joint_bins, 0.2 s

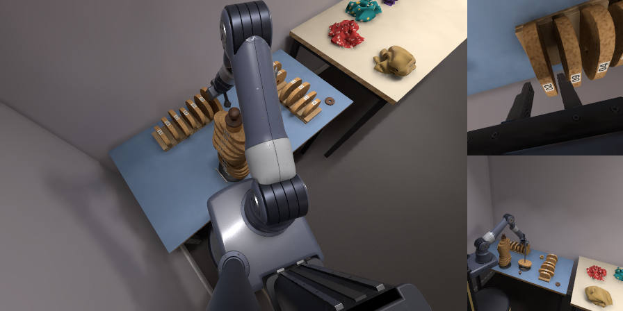R joints 4 62 79 47 16 113, 658 3 150, 47 17 -87, -34 94 0, 39. Torso joints 573. Base. Camera -1 134 876, 40 -14 -91, -33 -94 0

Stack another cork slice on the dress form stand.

128 128 127 127 128 130 91 128 128 128 128
